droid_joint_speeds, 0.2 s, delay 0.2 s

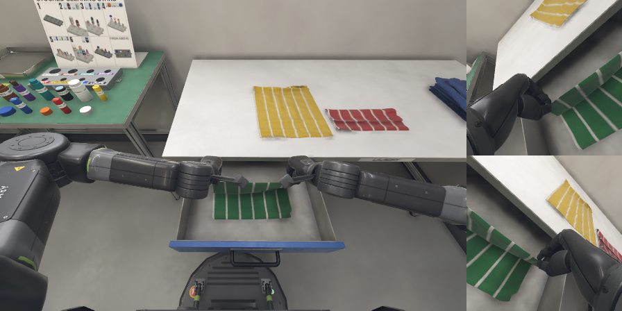R joints 64 62 -81 135 30 -72 73, 404 -198 783, 1 0 -100, 99 11 1, 0, tips 15 35 125, 21 48 125, 3 46 125, -13 47 122, -28 49 109. L joints 81 33 -100 128 31 -86 95, 404 57 783, 1 0 -100, -99 10 -1, 0, tips 15 -35 125, 21 -48 125, 4 -48 125, -13 -47 122, -27 -49 109. Torso joints 219. Base. Head 0 47. Camera 127 -1 1296, 59 0 -81, 0 -100 0

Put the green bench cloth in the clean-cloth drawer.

[-0.10, 0.06, -0.23, 0.11, -0.36, 0.05, 0.22, 1.00, 0.000, 0.000, 0.000, 0.000, 0.000, 0.000, 0.000, 0.000, 0.000, 0.000, 0.000, 0.000, 0.000, 0.000, 0.000, -0.16, -0.03, -0.15, 0.10, -0.29, -0.11, 0.15, 1.00, 0.000, 0.000, 0.000, 0.000, 0.000, 0.000, 0.000, 0.000, 0.000, 0.000, 0.000, 0.000, 0.000, 0.000, 0.000, 0.000, 0.000, 0.000, 0.00, 0.00, 0.00]
